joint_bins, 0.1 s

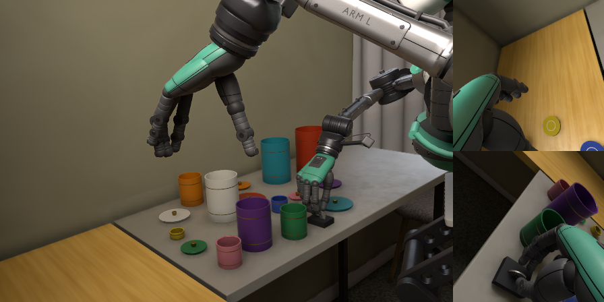R joints 81 54 -96 131 59 -45 15, 356 -28 42, 1 0 -100, 37 93 0, 15, tips 15 31 124, 24 62 125, 7 61 126, -10 40 66, -21 39 59. L joints 98 111 -58 112 101 -83 4, 356 496 346, -1 -1 -100, -100 -1 1, 96, tips 15 12 123, 21 -106 124, 4 -106 125, -13 -107 122, -28 -104 102. Torso joints 222. Base. Camera 88 951 477, 46 -85 -26, -89 -45 -8

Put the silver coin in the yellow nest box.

127 128 128 127 127 129 128 17 128 129 128 128 127 128 128 127 128 128 128 128 128 128 128 128 128 128 128 128 128 128 255 128 128 128 128 128 128 128 128 128 128 128 128 128 128 128 128 128 128 128
